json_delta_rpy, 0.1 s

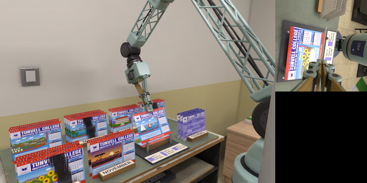R 598 50 207, -47 -1 -88, -88 0 47, 0. Camera -147 731 498, 76 -62 -20, -63 -78 2

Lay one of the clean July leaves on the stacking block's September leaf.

{"arm": {"position": {"x": -0.2, "y": 0.1, "z": -2.5}}}
